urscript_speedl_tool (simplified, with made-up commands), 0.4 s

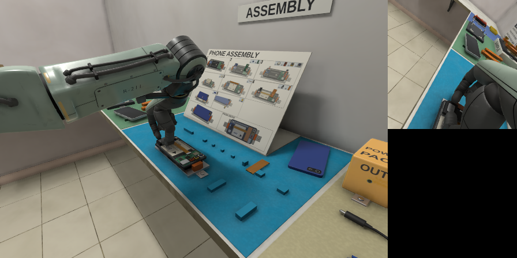R -102 271 500, 0 100 0, -54 0 84, 10, tips 22 35 129, 24 75 131, 8 54 76, -14 51 68. Camera 301, -2 43 90, 100 4 0

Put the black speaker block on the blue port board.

speedl(in_tool([-0.001, 0.000, 0.008, 0.00, 0.00, 0.02]), a=5)
rq_move(255)
set_thumb([0.000, 0.000, 0.000])
set_index([0.000, 0.000, 0.000])
set_middle([0.000, 0.000, 0.000])
set_ring([0.000, 0.000, 0.000])
